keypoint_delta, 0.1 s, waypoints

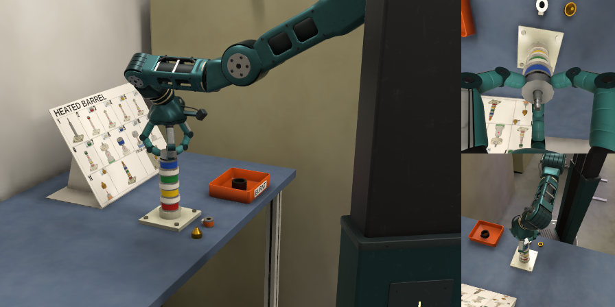R -156 479 1395, 0 100 1, -73 0 -68, 37, tips 0 -27 136, 23 13 136, -23 13 137. Base. Camera 652, 0 32 95, 100 0 0

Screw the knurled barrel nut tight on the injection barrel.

R500500502501501502498500492t500500500i500499500m499501499 B500500500
